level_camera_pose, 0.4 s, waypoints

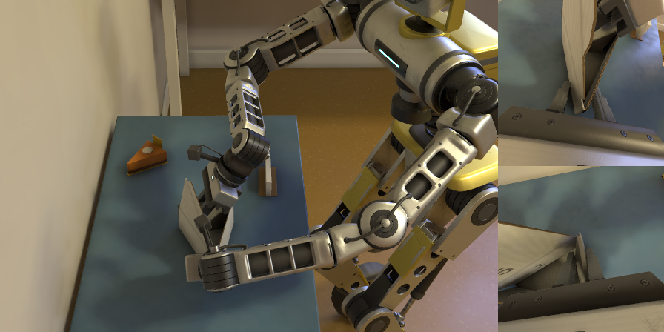R -110 1040 1101, -57 82 -9, -15 1 99, 20. L -66 1053 984, -9 67 74, 99 0 13, 39. Base. Camera 1835, 0 63 77, 100 0 0
R472760525443582491485501599020 L483763496491567574599500513039 B500500500

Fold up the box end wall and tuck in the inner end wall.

R472760526444582492486500599000 L484763496491567574599500512033
